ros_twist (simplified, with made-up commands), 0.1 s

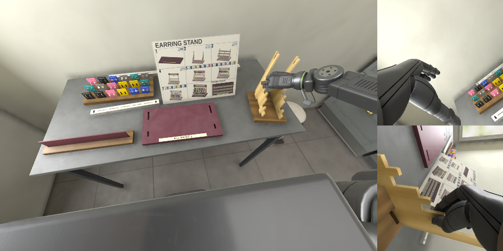R 536 -419 913, 70 -9 -71, 17 99 4, 0, tips 13 32 104, 19 45 105, 6 45 105, -8 34 48, -18 34 44. L 427 398 1206, 42 0 -91, -91 0 -42, 81, tips 13 10 103, 18 -89 104, 3 -90 105, -11 -90 102, -24 -88 86. Base. Camera 119 -10 1348, 51 -7 -86, -14 -99 0

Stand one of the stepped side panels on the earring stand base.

right_twist: {linear: {x: -0.036, y: 0.186, z: 0.032}, angular: {x: 0.00, y: 0.01, z: 0.18}}
right_gripper: {position: 0.001}
right_thumb: {thumb_x: 0.000, thumb_y: 0.000, thumb_z: 0.000}
right_index: {index_x: 0.000, index_y: 0.000, index_z: 0.000}
right_middle: {middle_x: 0.000, middle_y: 0.000, middle_z: 0.000}
right_ring: {ring_x: 0.000, ring_y: 0.000, ring_z: 0.000}
right_little: {little_x: -0.002, little_y: 0.009, little_z: -0.008}
left_twist: {linear: {x: 0.000, y: 0.000, z: 0.000}, angular: {x: 0.00, y: 0.00, z: 0.00}}
left_gripper: {position: 0.081}
left_thumb: {thumb_x: 0.000, thumb_y: 0.000, thumb_z: 0.000}
left_index: {index_x: 0.000, index_y: 0.000, index_z: 0.000}
left_middle: {middle_x: 0.000, middle_y: 0.000, middle_z: 0.000}
left_ring: {ring_x: 0.000, ring_y: 0.000, ring_z: 0.000}
left_little: {little_x: 0.000, little_y: 0.000, little_z: 0.000}
cmd_vel: {linear: {x: 0.000, y: 0.000}, angular: {z: 0.00}}
